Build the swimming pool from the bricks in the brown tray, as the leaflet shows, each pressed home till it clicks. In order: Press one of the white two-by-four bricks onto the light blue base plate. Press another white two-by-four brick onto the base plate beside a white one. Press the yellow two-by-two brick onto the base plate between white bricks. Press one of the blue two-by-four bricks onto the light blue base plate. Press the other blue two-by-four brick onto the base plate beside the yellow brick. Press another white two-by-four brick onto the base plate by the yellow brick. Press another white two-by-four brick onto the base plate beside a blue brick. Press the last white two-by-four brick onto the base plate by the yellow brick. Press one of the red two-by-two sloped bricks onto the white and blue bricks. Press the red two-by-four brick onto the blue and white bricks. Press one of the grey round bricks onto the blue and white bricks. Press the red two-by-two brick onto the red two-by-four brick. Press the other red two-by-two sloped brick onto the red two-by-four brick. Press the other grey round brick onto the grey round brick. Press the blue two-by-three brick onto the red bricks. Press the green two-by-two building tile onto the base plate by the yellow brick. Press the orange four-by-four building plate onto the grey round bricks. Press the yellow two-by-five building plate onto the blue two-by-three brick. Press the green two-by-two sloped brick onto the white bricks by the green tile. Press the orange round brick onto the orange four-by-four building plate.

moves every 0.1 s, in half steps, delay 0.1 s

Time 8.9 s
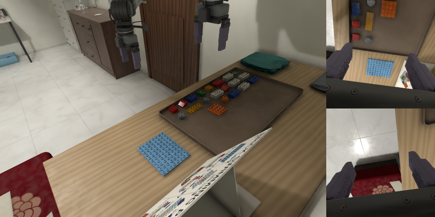C538 R461587448500600500562500422094e480521536 L539562418500600500562500422094e597514485

hold
B501498503
B504494510
B508487519
B512480528
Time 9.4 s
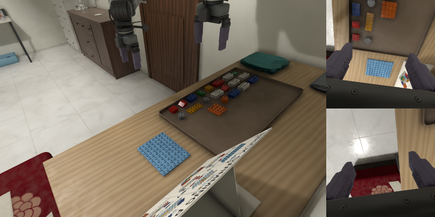C538 R461587447500600500564500423094e479521536 L539562418500600500564500423094e596514486

B516475537
B520470546
B524465554
B527460560
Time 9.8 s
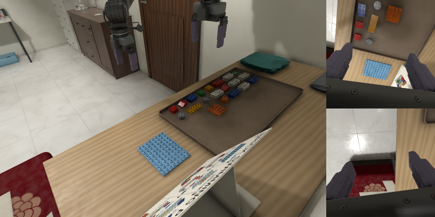C538 R456587443500600500573500432094e465521533 L538562424500600500573500432094e587514497

B530457566
B532454571
B534452574
B535451576
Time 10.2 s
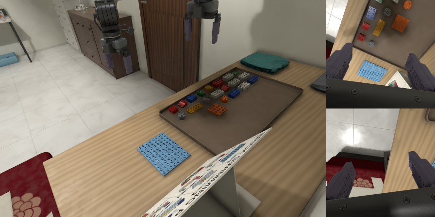C538 R450587435500600500586500448094e440521525 L533562433500600500586500448094e567514514

B536450578
B536450579
B535450577
B534451575
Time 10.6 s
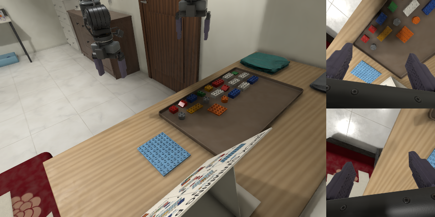C538 R445587423500600500596500471094e414521509 L526562442500600500596500471094e539514529

B533454572
B531457568
B527460561
B524464555
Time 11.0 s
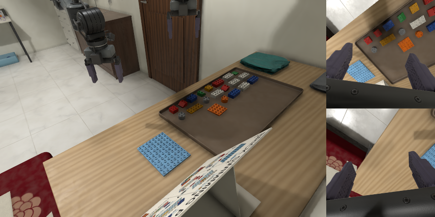C538 R443587412500600500600500492094e394521488 L518562448500600500600500492094e511514536

B521469548
B518473541
B514479532
B509485522
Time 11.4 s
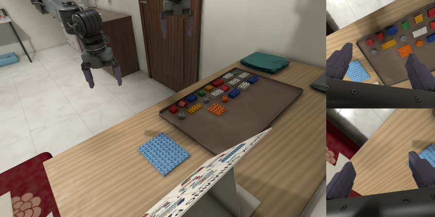C538 R443587405500600500600500506094e382521472 L512562452500600500600500506094e491514538

B505491513
hold
hold
hold
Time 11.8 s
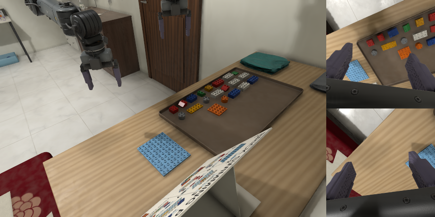C538 R443587403500600500600500510094e380521467 L511562452500600500600500510094e486514537

hold
hold
hold
R496500496500502500500 L497502492498500500500
R491500491500504500500 L491504481496498498500
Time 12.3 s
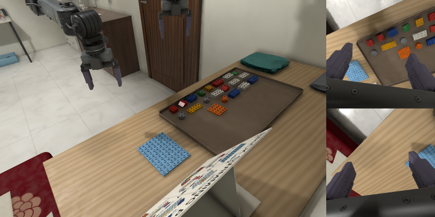C538 R443587404500600500600500510094e380521467 L511562452500600500600500510094e486514537

R478500478500508500500 L482510454492496495500
R466500467500512500500 L473514430487494493500
R455500460500514500500 L465516409483494493500
R451500460500516500500 L464518401481492492500
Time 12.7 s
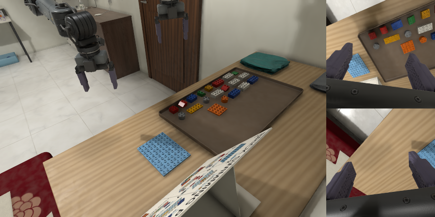C538 R438587399500600500600500504094e379521467 L507564443503600494599497513094e491516534

R449500460500516500500 L466518395481492492500
R447500460500516500500 L468518391481492492500
R445500464500516500500 L469518389481492492500
R443500465500518500500 L471518389481494492500
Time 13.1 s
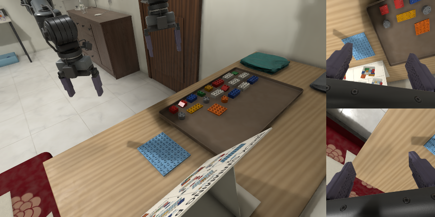C538 R427587390500600500600500491094e377521465 L499568420510597480598493519094e502520519

R442500467500518502500 L473518386479494490500
R444500470500516502500 L473518384479492492500
R442500471500516500500 L477516382481492492500
R440500473500516500500 L475516380481492492500
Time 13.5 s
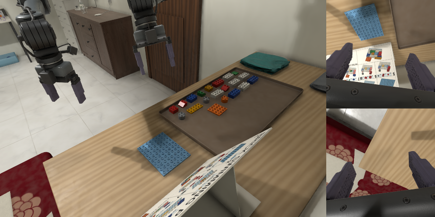C538 R414587383500600500598500478094e374521464 L493572395518592466596490526094e507522498

R440500473500516500500 L479516378481492492500e459498403
R440500475500518500500 L480518376481492492500
R441500479500516500500 L480516374481494490500
R451500484500512500500 L484516374481494490500
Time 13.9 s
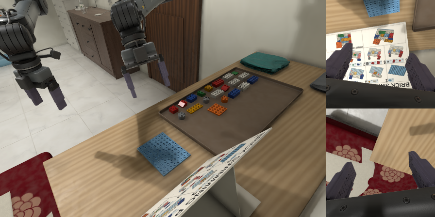C538 R400587378500600500594500465094e371522463 L488577368527585455593489534094e499521476

R469500490500508500500 L487514381481494492500
R482500495500506502500 L488512393484494495500
L492508427490496497500
L493504463494498498500
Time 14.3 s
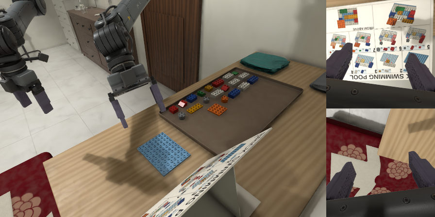C538 R392587375500600500591500459094e370522462 L485580341534577446591488540094e487513453

L497506490
hold
hold
hold
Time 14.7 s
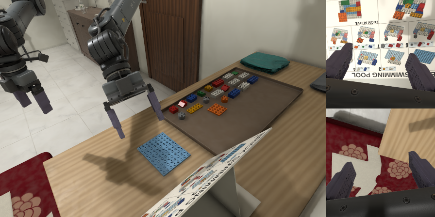C538 R392587375500600500591500459094e370522462 L484580336536575444590488542094e483510448

hold
hold
L498510504502500502460
L493526508506500504460
L487548513513500509460
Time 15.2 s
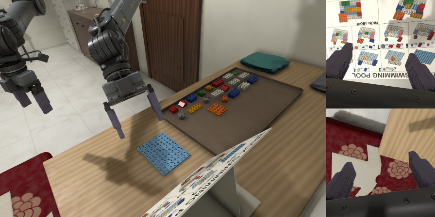C538 R392587375500600500591500459094e370522462 L484581337535575444590488541094e483510448

L481562517517500511500
L483552515513500509460
L489532511510500507460
L496514506504500504460
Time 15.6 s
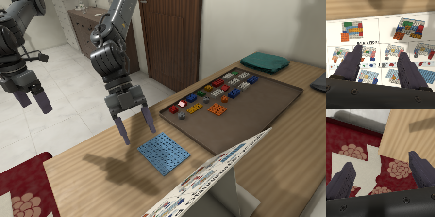C538 R392587375500600500591500459094e370522462 L480593340530583453591490540055e479506444

R500500500 L498504502502502502473
hold
L502500498500500500500
hold
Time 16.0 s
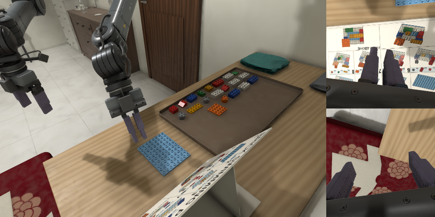C538 R392587375500600500591500459094e370522462 L480595341528584454591491540014e479506443

hold
hold
L498500502
L494502506
L489508513504500504500
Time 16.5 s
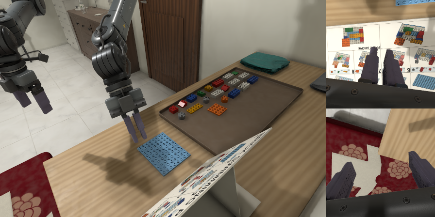C538 R392587375500600500591500459094e370522462 L480595341528584454591491540014e479506443

L482512523507500509500
L475514532509500513500
L473516542511498515500
L474516550513498517500
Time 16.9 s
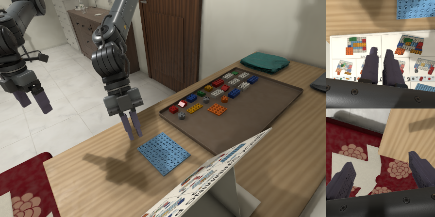C538 R392587375500600500591500459094e370522462 L475597347522589459592495540014e479509447

L476514556513500519500
L485510565515498519500
L494506572515498519500
L506500577515498519500
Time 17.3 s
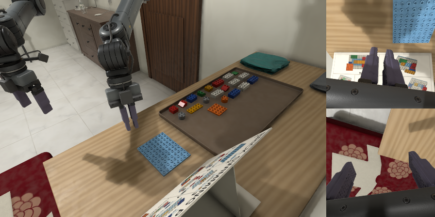C538 R392587375500600500591500459094e370522462 L471600360509595469591504541014e479515459

L521496586515496517500e492526576
L535490591515496515500
L547486596513498513500
L560480601513498509500
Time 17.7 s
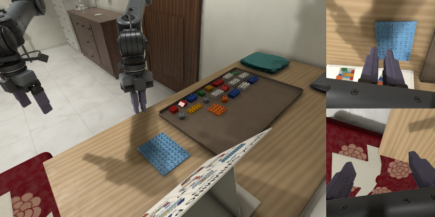C538 R392587375500600500591500459094e370521462 L477598380497598480589511544014e479522476

L566476605513496507500
L570470608512496505500
L572466608512498501500
L570464606512498499500
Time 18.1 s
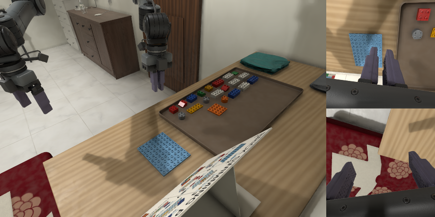C538 R392587375500600500591500459094e370521462 L493592404493599489588511547014e478524495

L564462599512500497500
L555462591510500497500
L548464580508500497500
L539470567508500497500
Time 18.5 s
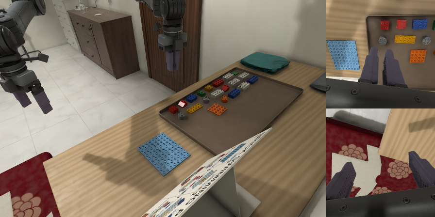C538 R392587375500600500591500459094e370521462 L507583425496600497588505548014e478523510

L530476553508500497500
L519482536506500496500
L511490519
hold
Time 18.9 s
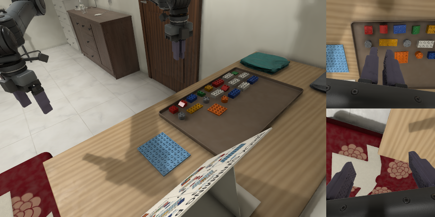C538 R392587375500600500591500459094e370521462 L513578436498600501588501548014e478521517

hold
hold
hold
L510500499500498500500
L528498500500496500500
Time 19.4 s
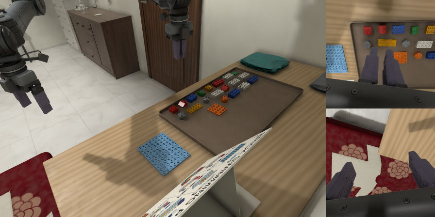C538 R392587375500600500591500459094e370521462 L513578436498600502588501548014e478521518

L562498505498492498500
L594498509498488498500
L611498517498484498500
L613498523498480498500
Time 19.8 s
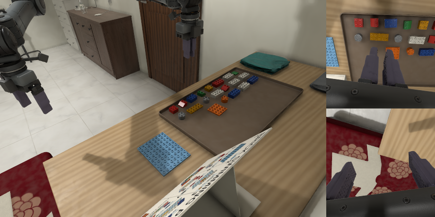C538 R392587376500600500591500459094e370521462 L526578437499600501585501553014e477522512

L608498535498480496500
L599496542498482496500
L590496551500482496500
L580498556500480496500
